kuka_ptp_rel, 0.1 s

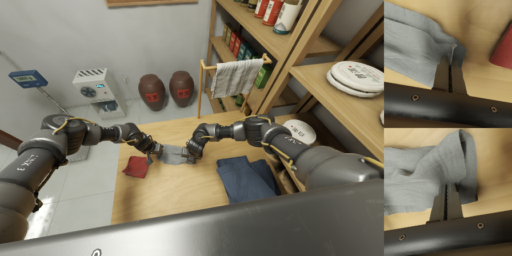R joints 55 11 -100 74 -49 -30 156, 470 -46 823, 15 15 -98, -22 -96 -18, 2. L joints 68 16 -125 71 -30 -5 -46, 522 130 825, 10 -24 -97, 23 95 -21, 2. Torso joints 937. Base. Head -9 54. Camera 122 -11 1623, 58 -9 -81, -15 -99 0

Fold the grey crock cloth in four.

R: PTP_REL {A1 0.03, A2 0.18, A3 0.10, A4 0.77, A5 -0.34, A6 -0.41, A7 0.48}
R: GRIP(3.7)
L: PTP_REL {A1 0.10, A2 0.09, A3 0.03, A4 0.25, A5 -0.07, A6 -0.11, A7 0.07}
L: GRIP(3.5)
